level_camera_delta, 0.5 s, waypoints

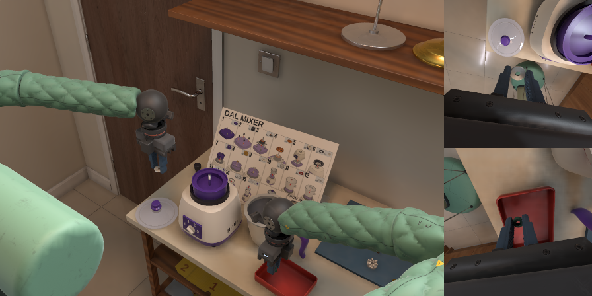R 145 975 723, 0 100 0, 62 0 79, 16. L -187 792 943, 0 100 0, 80 0 -60, 26. Base. Camera 1039, 0 61 79, 100 0 0

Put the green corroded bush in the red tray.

R513524511500500500484 L500500500500500500474 B500500500
